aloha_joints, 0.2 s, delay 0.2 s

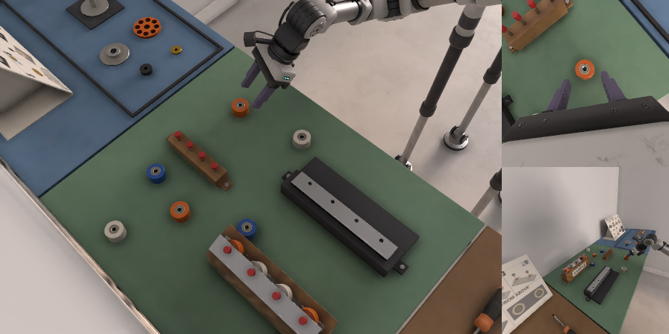R joints 83 48 -73 117 39 -88 -157, 747 -221 54, 56 -10 -82, -16 -99 1, 57. Torso joints 632. Base. Camera 1098 442 986, -23 -45 -86, -86 51 -4
[1.454, 0.832, -1.277, 2.040, 0.687, -1.540, -2.746, 0.52, 0.632, 0.000, 0.000, 0.000]

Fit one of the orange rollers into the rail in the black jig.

[1.421, 0.815, -1.300, 1.946, 0.650, -1.462, -2.767, 0.52, 0.632, 0.000, 0.000, 0.000]
